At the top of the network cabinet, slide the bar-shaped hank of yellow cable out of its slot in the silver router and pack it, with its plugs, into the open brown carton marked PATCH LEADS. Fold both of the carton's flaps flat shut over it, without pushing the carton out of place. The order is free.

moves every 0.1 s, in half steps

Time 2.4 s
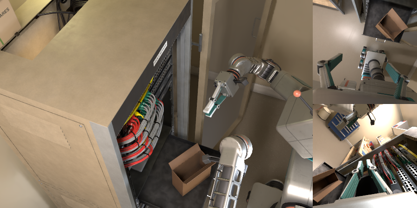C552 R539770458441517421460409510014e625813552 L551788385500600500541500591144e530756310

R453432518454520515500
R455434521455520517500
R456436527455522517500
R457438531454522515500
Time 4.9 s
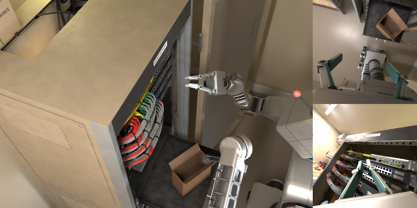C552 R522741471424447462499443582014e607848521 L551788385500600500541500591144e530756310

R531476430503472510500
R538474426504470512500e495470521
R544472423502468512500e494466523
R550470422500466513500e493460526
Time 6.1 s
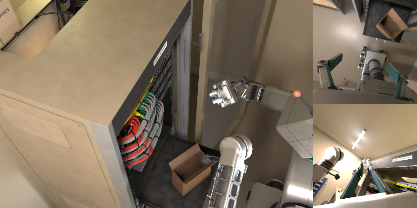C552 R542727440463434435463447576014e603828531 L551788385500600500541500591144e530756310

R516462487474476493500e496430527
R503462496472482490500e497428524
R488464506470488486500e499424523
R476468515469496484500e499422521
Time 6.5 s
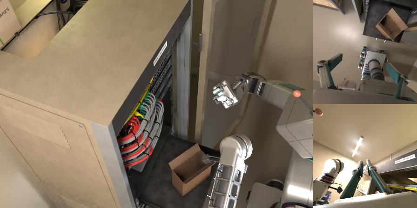C552 R544721438467427440453458578014e603817535 L551788385500600500541500591144e530756310

R462474526468504483500e501418520
R450482535469512480500e505418518
R440490545470518477500e506416517
R434500554472526476500e510414515
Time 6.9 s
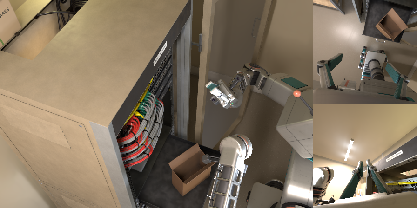C552 R537717443458421457452479585014e603804538 L551788385500600500541500591144e530756310

R429510563476532474500e514414513
R428520573477540473500e514416511
R430526583482546473500e518418509
R436532589484550474500e517426507
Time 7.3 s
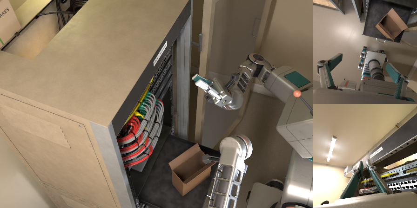C552 R526719455441423477468497595014e606790540 L551788385500600500541500591144e530756310

R443534595489552474500e518432504
R452536599492552475500e520436503
R462536601493552479500e522438504
R472534598496552479500e521442502
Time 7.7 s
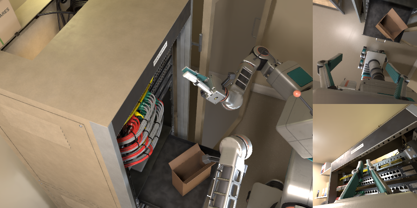C552 R518724468429430497492504600014e609780541 L551788385500600500541500591144e530756310

R482532595499550480500e521448501
R488528590500546482500e521452501
R494524584501542484500e518460500
R500520574503538487500e514466497
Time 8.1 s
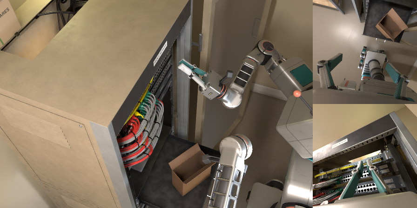C552 R515730485424438520522504597014e613772542 L551788385500600500541500591144e530756310

R503516563503534487500e513474500
R504512552502528490500e511478499
R506510542501522493500e508482498
R504508529502516495500e505486497
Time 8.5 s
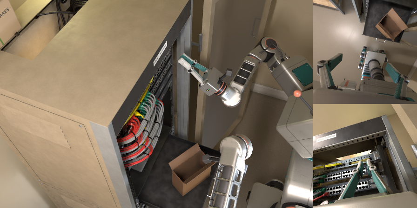C552 R516732495425442531538501592014e615768542 L551788385500600500541500591144e530756310

R501506520501510497500e504490498
Re501494497
hold
hold
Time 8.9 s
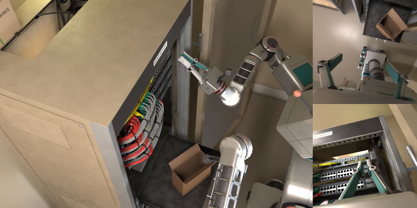C552 R517732497426442534542500591014e616766542 L551788385500600500541500591144e530756310

hold
R500500500
R500498500
R483484506
R459464517
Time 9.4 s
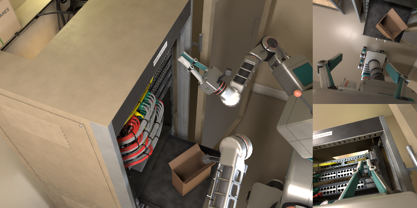C552 R516732497426442535542500591014e616766542 L551788385500600500541500591144e530756310

R437446526
R425438530
R434448525
R450466521
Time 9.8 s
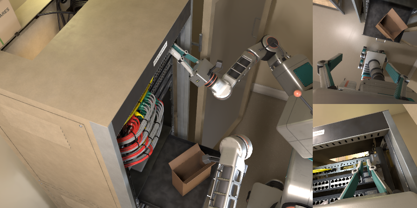C552 R506723502426442535543500590014e614762538 L551788385500600500541500591144e530756310

R468486512
hold
hold
R498500501
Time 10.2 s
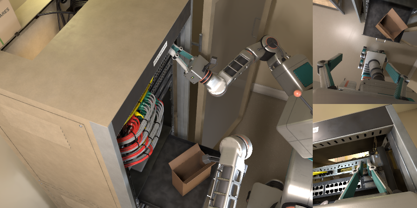C552 R502721503426442535542500591014e613761537 L551788385500600500541500591144e530756310

hold
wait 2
R493496504e502490495
R486494507
R481494507
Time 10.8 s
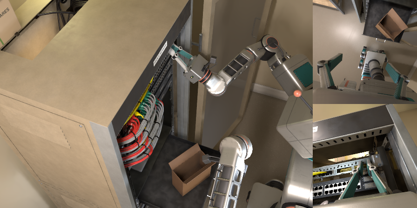C552 R501721504426442534542500591014e613760537 L551788385500600500541500591144e530756310

R482498505
R487500497
R491500496
R494502492
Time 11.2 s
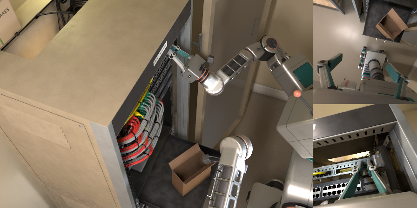C552 R499721504426442534542500591014e612760535 L551788385500600500541500591144e530756310

R495500491
R500500496
R503500505
R499500512
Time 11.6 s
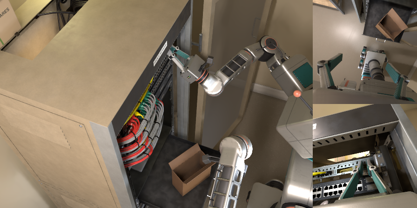C552 R498721503426442535542500591014e611760535 L551788385500600500541500591144e530756310

R493500513500498500495
R491500509
R493500508
hold
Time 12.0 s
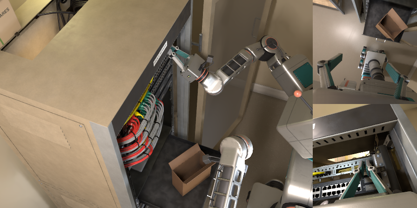C552 R498721504426442534541500591008e612760536 L551788385500600500541500591144e530756310

hold
R495500507499500498495
hold
hold
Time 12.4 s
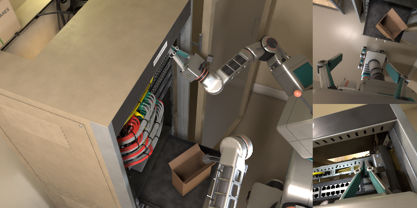C552 R498721505425442534541500591002e612760536 L551788385500600500541500591144e530756310

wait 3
R498500501
R504500498
R507500496
R512500494
